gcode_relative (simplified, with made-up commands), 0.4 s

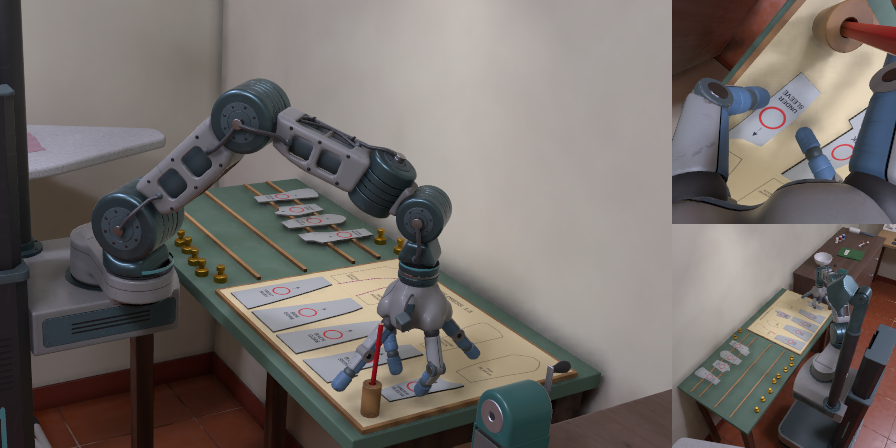R 351 -506 27, 0 0 -100, 1 100 0, 47, tips 0 -33 158, 123 0 140, 0 32 157, -121 0 141. Base. Camera -473 -1566 770, 50 79 -35, 86 -51 7

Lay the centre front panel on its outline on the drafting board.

G91 G1 X22.1 Y58.7 Z17.5 A-0.1 B-0.1 C-0.2 S59.4
M100 (thumb) 0.0 -5.9 0.0
M100 (middle) 0.0 7.1 1.0
